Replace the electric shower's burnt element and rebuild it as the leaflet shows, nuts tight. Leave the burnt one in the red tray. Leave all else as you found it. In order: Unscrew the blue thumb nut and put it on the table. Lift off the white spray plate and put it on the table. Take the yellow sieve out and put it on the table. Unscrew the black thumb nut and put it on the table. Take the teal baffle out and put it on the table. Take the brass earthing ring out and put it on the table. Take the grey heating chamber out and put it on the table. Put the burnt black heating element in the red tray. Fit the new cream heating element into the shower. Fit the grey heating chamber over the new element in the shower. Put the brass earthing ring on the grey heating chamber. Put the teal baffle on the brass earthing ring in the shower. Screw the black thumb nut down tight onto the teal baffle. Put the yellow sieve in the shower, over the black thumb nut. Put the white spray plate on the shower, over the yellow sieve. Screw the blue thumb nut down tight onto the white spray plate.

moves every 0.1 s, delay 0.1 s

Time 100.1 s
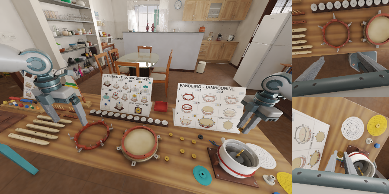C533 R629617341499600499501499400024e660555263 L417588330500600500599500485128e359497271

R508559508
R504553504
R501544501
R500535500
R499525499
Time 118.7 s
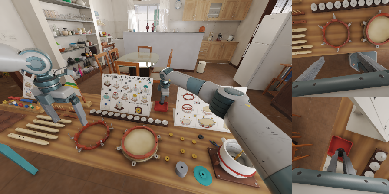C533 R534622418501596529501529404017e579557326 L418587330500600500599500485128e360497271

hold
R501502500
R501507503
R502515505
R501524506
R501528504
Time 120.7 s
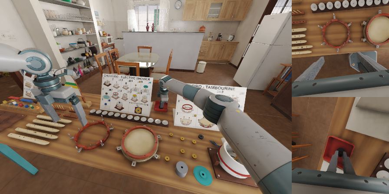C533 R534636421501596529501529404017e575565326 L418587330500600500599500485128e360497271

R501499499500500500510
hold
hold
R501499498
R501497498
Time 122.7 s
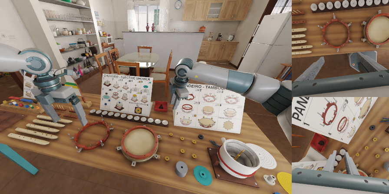C533 R546600371501598522525521405031e618544311 L417587330500600500599500485128e360497271

R531493434494492499500
R534495435494493499500
R537497437495493499500
R540498439495492499500
R542499440495492499500
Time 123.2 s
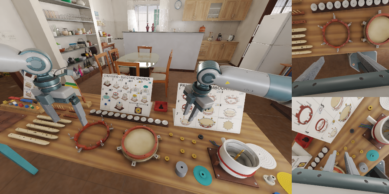C533 R561598344501599516536515408031e637543297 L417588330500600500599500485128e360498271

R545500443495492499500
R548500445495493499500
R551502448495493499500e540505444
R553502451495492499500e538506440
R555503455496492499500e536506435
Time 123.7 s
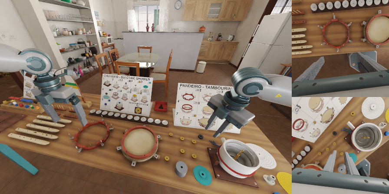C533 R584599320500599510547509412031e655545274 L417588330500600500599500485128e359498271

R557504458496492499500
R560506461496493500500
R561507464496493500500
R562509467496493499500
R563510470496492499500
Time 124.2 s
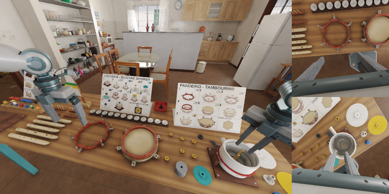C533 R607601306499600506556505417031e667550243 L417587330500600500599500485128e359498272

R564514474496492499500
R564517477497492499500
R562524480497493499500
R557530483498493499500
R544537488498493499500
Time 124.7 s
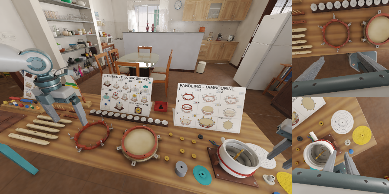C533 R634610297499600501565501424031e669554220 L417587330500600500599500485128e359498272

R529541492499494499500
R514535497
R505526498
R501514499
hold
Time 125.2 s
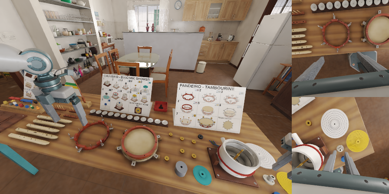C533 R641624295499600500569500428031e669556215 L417588330500600500599500485128e360497272

hold
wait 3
R499499500
R498499500
hold
hold
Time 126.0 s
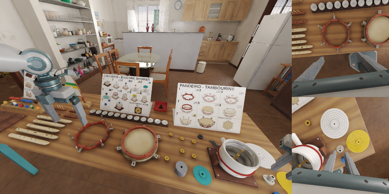C533 R641625296500600500569500428031e669556215 L417588330500600500599500485128e360497272

hold
R499505500
R499511499
R500520499
R500525499
R500526499
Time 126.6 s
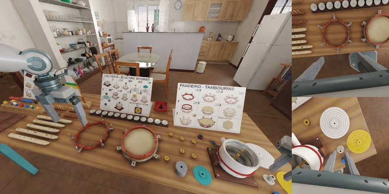C533 R641629296500600500569500428031e669557216 L417588330500600500599500485128e360497272

R500523499
R499516500
R499510500
R499505499
R500502499500501500500
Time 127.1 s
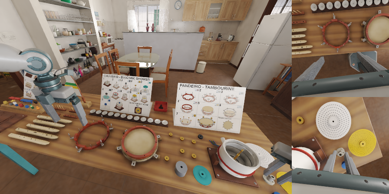C533 R641638296500600500569500428031e669558216 L417588330500600500599500485128e360497272

hold
R500499499500500500469
R499499499
hold
hold
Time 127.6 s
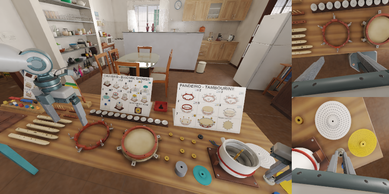C533 R641638296500600500569500428018e669558216 L417587330500600500599500485128e360497272

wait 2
R500491500
R499482500
R499465500500497500500
R498452500500494500500
R495441501500489500500
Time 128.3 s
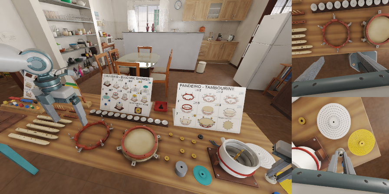C533 R641628296500600500571500430018e669556216 L417587330500600500599500485128e359497272

R490437502500486500500
R483437506500484500500
R475441510499484500500e500489530 Le500500501
R465450515499484500500
R455459519499483499500
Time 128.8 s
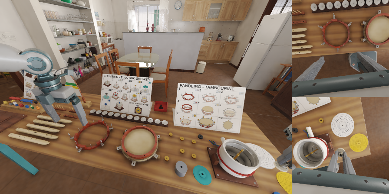C533 R633603299500600500585501447018e669553224 L417588330500600500599500485128e359497272

R447473522500483499500
R444486524500484500500
R447498522500484501500
R455506518500484501500e490495544
R469510512500486501500
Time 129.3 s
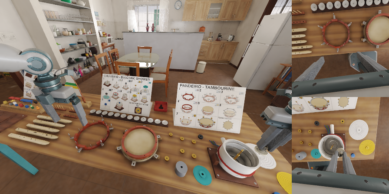C533 R613597308501600500594499467018e666549247 L417588330500600500599500485128e360497272

R482511507500488501500
R491508503
hold
R499500499501499500500
hold
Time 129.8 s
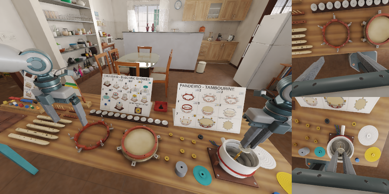C533 R606601311500600500598500479018e665549251 L417588330500600500599500485128e359498272

hold
hold
R500502499
R500506500
R500513500
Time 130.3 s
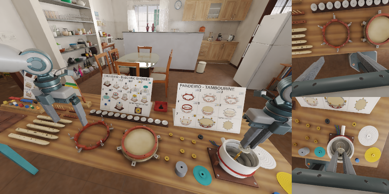C533 R606602311500600500598500480018e665550251 L417588330500600500599500485128e360498272

R500519499
R500527499
R500534499
R500540499
R500542499
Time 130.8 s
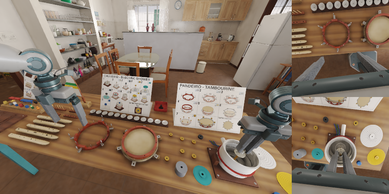C533 R607616311500600500598500479018e665555250 L417588330500600500599500485128e360498272

R500539499
R499532499
R499523499
R500515499e500503500
R500508499e500501500
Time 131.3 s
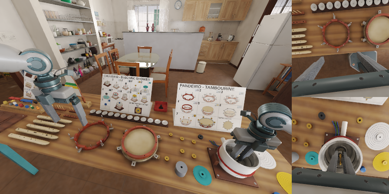C533 R606628311500600500598500480018e665559249 L417588330500600500599500485128e359498272

Re499498502
hold
hold
hold
hold
R500500499500500500510
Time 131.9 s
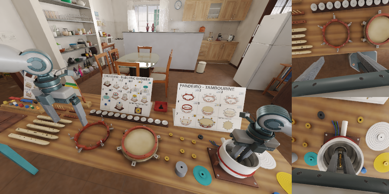C533 R607628311500600500598500480018e665559249 L417588330500600500599500485128e360498272

hold
hold
hold
R499495499
R499489499
R500478499
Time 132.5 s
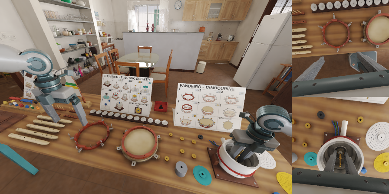C533 R606628311500600500598500480028e665559249 L417588330500600500599500485128e359498272

R500464499
R500452499
R500444499
R490447498
R472458496
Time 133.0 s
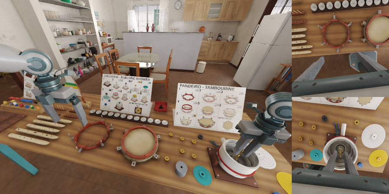C533 R606608311500600501598500479028e665553251 L417588330500600500599500485128e359498272

R454472495500501500500e486484538
R443485494e482484545
R438493493499502500537
R437498492499502500500
R436501492
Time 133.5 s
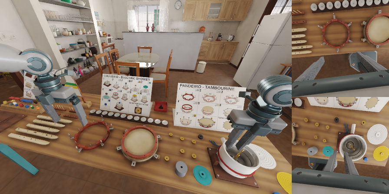C533 R586601309501600500598499478045e657546270 L417587330500600500599500485128e360497272

R436504492500502501500
R437508492500502501500e461496556
R438514492500502501500e457499555
R441521492500502501500e455504552
R447530493e455514547
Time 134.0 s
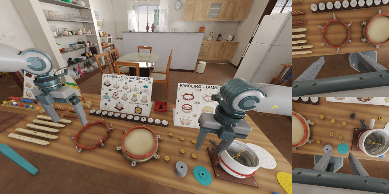C533 R559604306501600500597499475065e639544294 L417588330500600500599500485128e360497272

R457536494500502501500e463520537
R470539496
R483535497500502501500
R493527497
R497517498
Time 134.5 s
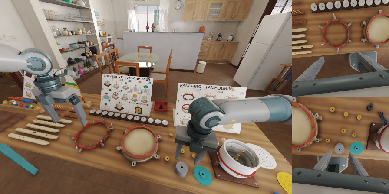C533 R544619304501600500596499472065e628553305 L417588330500600500599500485128e360497271

hold
hold
hold
hold
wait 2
R502500499
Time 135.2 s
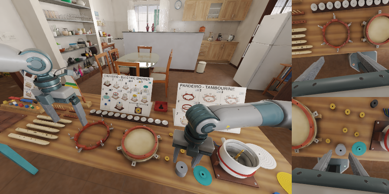C533 R543623304500600500596500472065e628555305 L417588330500600500599500485128e360498271

hold
R502500498
hold
hold
R501499499
hold
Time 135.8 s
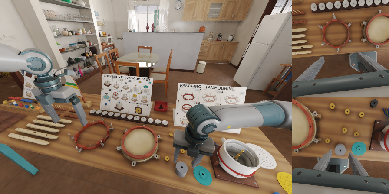C533 R544623304500600500596500472065e628555305 L417588330500600500599500485128e360498271

R501501499
R501509499
R501519499
R501527499
R501530499
R501526499
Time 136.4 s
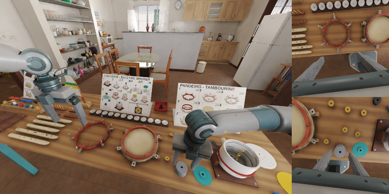C533 R544631304500600500596500472065e628562305 L417588330500600500599500485128e360498271

R501518499
R501510499
R500504499
hold
R500499499500500500460
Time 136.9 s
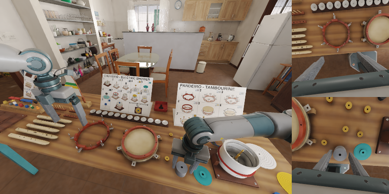C533 R544636304500600500596500472065e628566304 L417588330500600500599500485128e360498271

R501499499500500500460
R501499499500500500460
R501499499500500500490
R500499499500500500490
R500499499501500500490
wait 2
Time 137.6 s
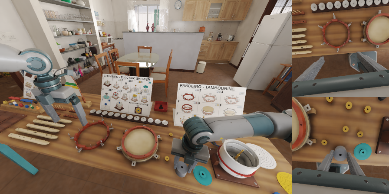C533 R544636304500600500596500472051e628566305 L417588330500600500599500485128e360498271

hold
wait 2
R501492499
R501482499e501485501
R502466500e504474500
R503452499e505464498 Le502498503
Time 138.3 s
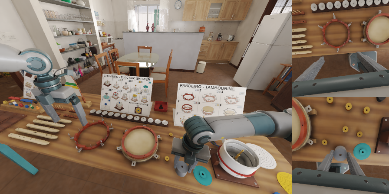C533 R544630304500600501596500472051e628561305 L417587330500600500599500485128e360497271

R509443500499500500500e509457493
R515440500
R525441501
R535445502
R546454503
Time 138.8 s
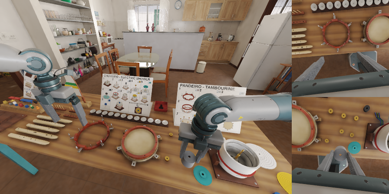C533 R552606305500600500596500472051e636544298 L417588330500600500599500485128e360497271

R553463504
R559473504e543494447
R562481505e540500446
R564489505e537506445
R565494505e533510446
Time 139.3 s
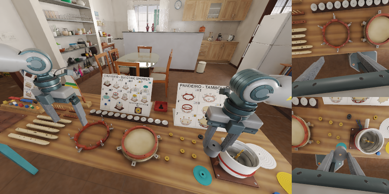C533 R573595307499600500596500472051e653542275 L417588330500600500599500485128e360497272

R566498505e528513448
R565500505e524512450
R558504504e518512458
R549508504e514509465
R533511503e509508477
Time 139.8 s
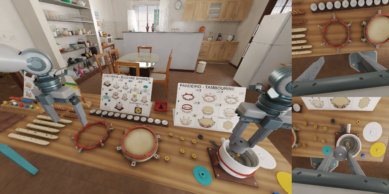C533 R602595310499600499596500472051e663547255 L417587330500600500599500485128e359497272

R520511501
R509508500
hold
hold
hold
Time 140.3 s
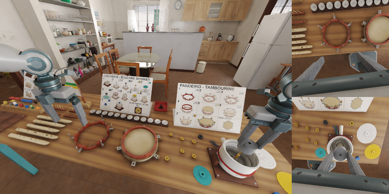C533 R607599311500600500596500472051e665548251 L417588330500600500599500485128e360497272

hold
hold
R499499499
R498499499
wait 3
R500502499
R500506499
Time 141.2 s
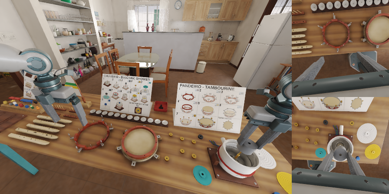C533 R607599311500600500596500472051e665549251 L417588330500600500599500485128e360497272

R500512499
R499519499
R499527499
R500534499
R500539499
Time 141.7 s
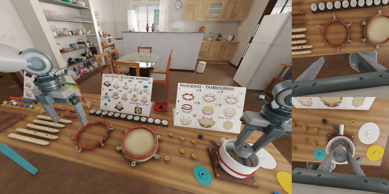C533 R607608311500600499596499472051e665552251 L417588330500600500599500485128e360497272

R500542499
R500539499
R500532499
R499523499
R499515499501500500500
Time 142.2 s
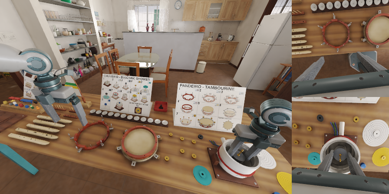C533 R607624311500600499596500472051e665558250 L417588330500600500599500485128e360497272

hold
R500503499
R500500499
hold
hold
R500500499500500500510
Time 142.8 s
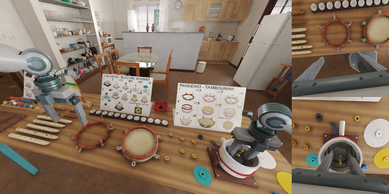C533 R607626311500600500596500472052e665559249 L417588330500600500599500485128e360497272

R500500499500500500508
hold
hold
R500496499
R500490499
R500480499
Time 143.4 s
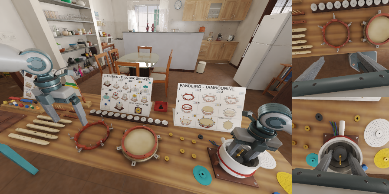C533 R607625311500600500596500472059e665559249 L417588330500600500599500485128e360497272

R500468499e500486502 Le501500502
R500457499
R499449499
R505451507
R515459520
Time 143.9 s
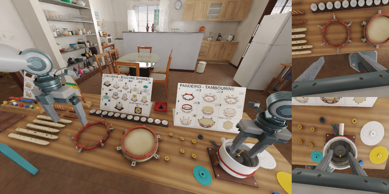C533 R607610311500600500596500472059e665552250 L417588330500600500599500485128e360497272

R525473534
R532486543
R535498547e494497518
R536508547e493500520
R534518544501500500480
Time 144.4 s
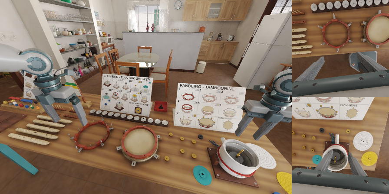C533 R618602327499600499596500472059e663550257 L417587330500600500599500485128e360497272

R530530540
R525542533
R519551525
R513552516
R507548509
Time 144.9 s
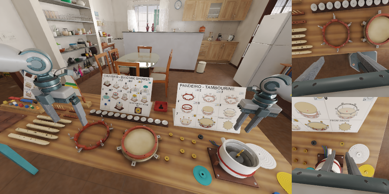C533 R629617342499600499596501472039e660556263 L417588330500600500599500485128e359497271

R504539504
R502527501
R501516500
R500508499
hold
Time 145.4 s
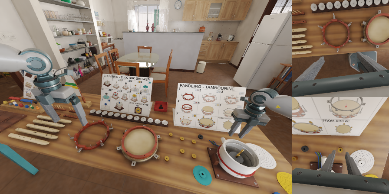C533 R631631344499600500596501472039e660561264 L417588330500600500599500485128e359497271

hold
hold
R500507499
R500516500
R500525499
